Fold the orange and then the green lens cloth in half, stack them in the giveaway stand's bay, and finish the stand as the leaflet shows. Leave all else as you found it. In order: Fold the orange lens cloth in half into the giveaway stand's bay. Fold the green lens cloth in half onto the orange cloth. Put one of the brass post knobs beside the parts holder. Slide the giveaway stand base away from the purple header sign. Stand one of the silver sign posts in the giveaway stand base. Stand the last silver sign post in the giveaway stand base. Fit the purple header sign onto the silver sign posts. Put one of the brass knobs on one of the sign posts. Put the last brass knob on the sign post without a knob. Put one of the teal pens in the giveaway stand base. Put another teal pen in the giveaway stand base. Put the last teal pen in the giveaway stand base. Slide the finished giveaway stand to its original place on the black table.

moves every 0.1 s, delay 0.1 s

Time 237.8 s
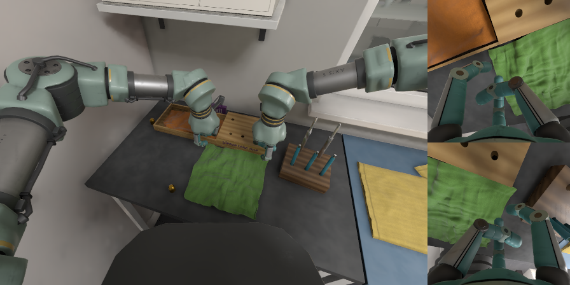C547 R540620349504600508585501447028t500528603i520512646m487508647e593527314 L496621365509598519599494487028t500472603i520488647m486492647e428545324 E499547

R492519480495528504500 L497516475484473504500
R494514485496522503500 L497511481488480503500
R496508490498513502500 L498506488493488501500
hold
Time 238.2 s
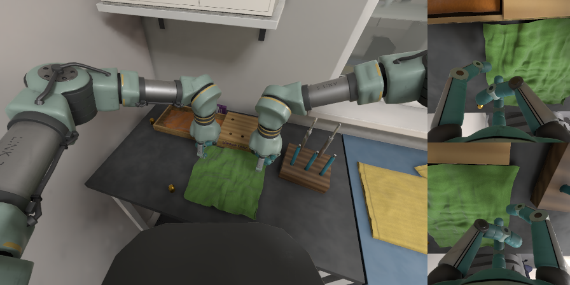C547 R537626343501600502565501424028t500528602i520512646m487508647e593534315 L494627357501600503599499517029t500472602i520488647m486492647e432548325 E499547

hold
hold
hold
hold
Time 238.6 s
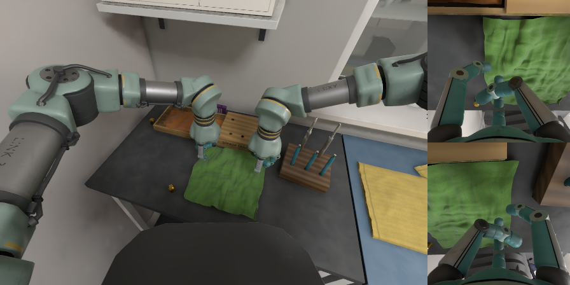C547 R537627342501600501563501422028t500528603i520512646m487508647e594535315 L494627356501600501598499520028t500472602i520488647m486492647e433549325 E499547

Li491505501m490494499
Lm485491503
Li490506500m479488505
Li492505498m479488504
Lm479488502
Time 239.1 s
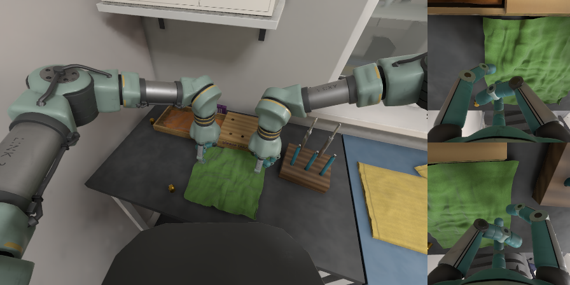C547 R537627342501600501563501422028t500528602i520512646m487508647e594535315 L494627356501600502598499520034t500472603i511493648m470483650e433549325 E499547

Lm478488499
Lm480488498
Lm482490496
Lm487493496
